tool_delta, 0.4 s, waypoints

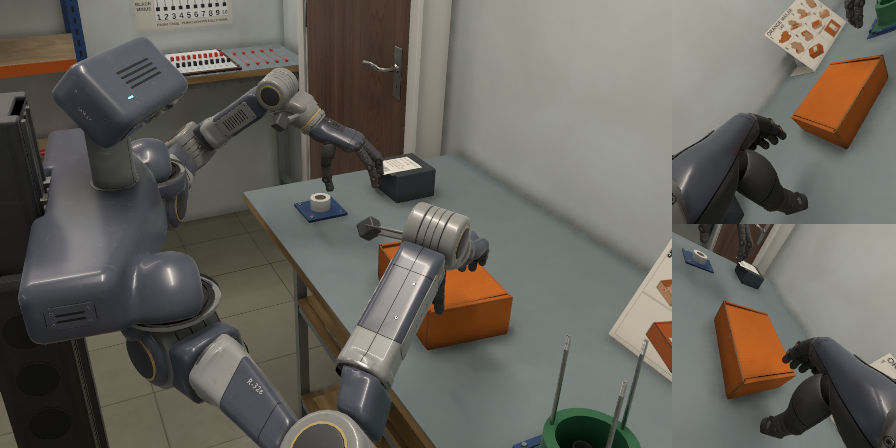R 171 565 867, 10 97 23, 37 -25 89, 79, tips 15 0 125, 21 94 125, 4 93 125, -13 94 122, -27 95 107. L 31 554 1221, 20 98 -5, -95 21 21, 79, tips 15 0 124, 21 -93 126, 4 -94 125, -13 -94 122, -28 -95 107. Base. Camera 727, 0 47 88, 100 0 0

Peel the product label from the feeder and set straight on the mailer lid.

R499501501501500500501t499500499i500500500m500500500r500500500 L447508512514492487483t500488500i500510500m500512500r500512500l500511502 B500500500
